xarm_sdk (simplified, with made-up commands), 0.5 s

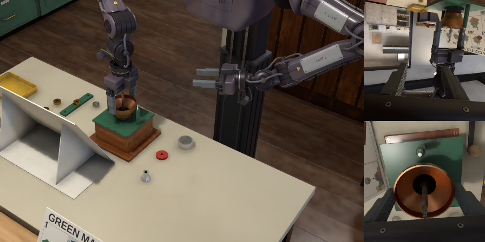R 469 -76 150, 0 0 -100, -99 -11 0, 89. L 283 81 229, 48 -87 -12, 88 48 0, 53. Base. Camera 1402 938 1200, -60 -49 -63, -65 76 3
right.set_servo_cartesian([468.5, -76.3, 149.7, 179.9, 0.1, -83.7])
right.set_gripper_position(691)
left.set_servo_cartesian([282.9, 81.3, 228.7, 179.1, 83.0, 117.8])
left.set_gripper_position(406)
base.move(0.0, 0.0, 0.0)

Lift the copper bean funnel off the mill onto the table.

right.set_servo_cartesian([467.7, -76.6, 200.9, 180.0, 0.2, -83.7])
right.set_gripper_position(617)
left.set_servo_cartesian([283.2, 81.3, 228.6, 179.0, 83.0, 117.6])
